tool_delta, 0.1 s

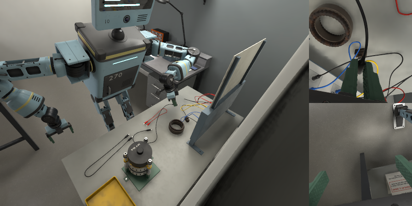R -544 846 566, 1 100 2, 72 -2 69, 110. L 201 647 743, 42 91 -5, 9 1 100, 10. Base. Camera 1563, 6 66 75, 100 -9 0

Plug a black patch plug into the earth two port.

R500500500 L445533510507499514490 B500500500
